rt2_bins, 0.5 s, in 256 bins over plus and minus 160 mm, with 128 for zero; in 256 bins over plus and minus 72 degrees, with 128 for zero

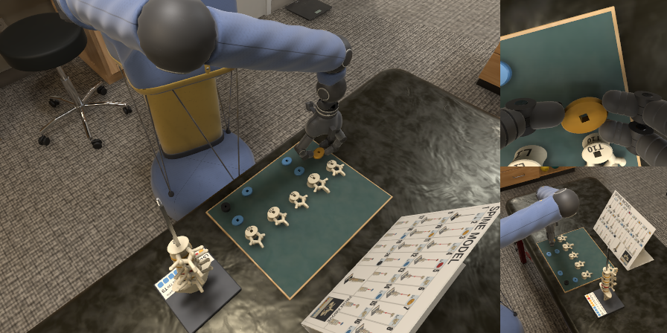R 538 277 705, 0 0 -100, -1 100 0, 32, tips 0 -29 159, 15 26 160, -15 26 160. Base. Camera 1097 -185 1551, -56 23 -79, 41 91 -3

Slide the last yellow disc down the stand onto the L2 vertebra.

0 128 128 141 128 128 128 226 128 128 128 128 128 128 128 128 128 128 128 128
